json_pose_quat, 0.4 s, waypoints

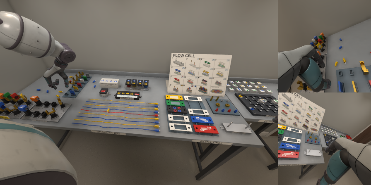R 629 -230 222, 0 0 -100, 100 0 0, 119, tips 21 -14 152, 30 130 154, 6 130 155. L 368 831 114, -1 0 -100, 80 -60 -1, 29, tips 22 -24 153, 22 -93 154, 9 -54 93. Base. Head 36 40. Camera 198 50 560, 62 45 -64, 59 -81 0
{"right": {"position": [0.629, -0.230, 0.222], "rotation": [0.001, 0.707, 0.707, 0.000], "gripper": 0.119, "thumb": [0.021, -0.014, 0.152], "index": [0.030, 0.130, 0.154], "middle": [0.006, 0.130, 0.155]}, "left": {"position": [0.368, 0.831, 0.114], "rotation": [0.003, -0.894, -0.449, 0.005], "gripper": 0.029, "thumb": [0.022, -0.024, 0.153], "index": [0.022, -0.093, 0.154], "middle": [0.009, -0.054, 0.093]}, "base": [0.000, 0.000, 0.000], "head": [0.628, 0.699]}

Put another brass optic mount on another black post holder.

{"left": {"position": [0.464, 0.915, 0.100], "rotation": [0.002, -0.953, -0.301, 0.001], "gripper": 0.030}}
